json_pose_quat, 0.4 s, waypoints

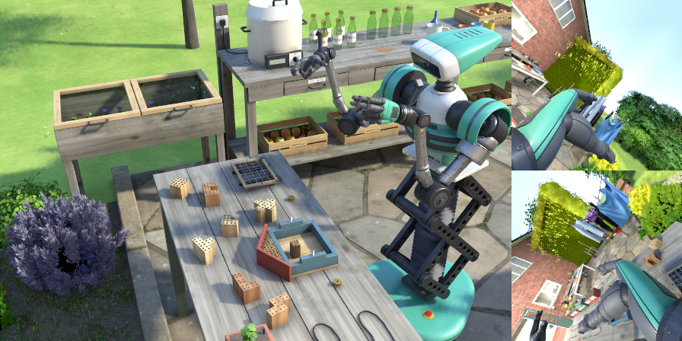R 384 -357 497, 40 91 10, 91 -38 -15, 96, tips 15 -12 123, 24 105 124, 6 106 125, -10 40 66, -21 39 59. L 533 102 567, 68 -73 12, -64 -66 -39, 96, tips 15 12 123, 24 -105 124, 6 -106 125, -10 -40 66, -21 -39 59. Base. Camera 1548 1296 1263, -41 -75 -52, -87 50 -4
{"right": {"position": [0.384, -0.357, 0.497], "rotation": [0.452, -0.588, -0.323, -0.588], "gripper": 0.096, "thumb": [0.015, -0.012, 0.123], "index": [0.024, 0.105, 0.124], "middle": [0.006, 0.106, 0.125], "ring": [-0.010, 0.040, 0.066], "little": [-0.021, 0.039, 0.059]}, "left": {"position": [0.533, 0.102, 0.567], "rotation": [0.155, 0.542, -0.380, 0.734], "gripper": 0.096, "thumb": [0.015, 0.012, 0.123], "index": [0.024, -0.105, 0.124], "middle": [0.006, -0.106, 0.125], "ring": [-0.010, -0.040, 0.066], "little": [-0.021, -0.039, 0.059]}, "base": [0.000, 0.000, 0.000]}

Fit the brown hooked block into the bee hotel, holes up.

{"right": {"position": [0.383, -0.357, 0.498], "index": [0.023, 0.106, 0.124]}, "left": {"position": [0.532, 0.102, 0.568], "rotation": [0.157, 0.544, -0.379, 0.732], "index": [0.023, -0.106, 0.124]}, "base": [0.013, -0.003, -0.012]}
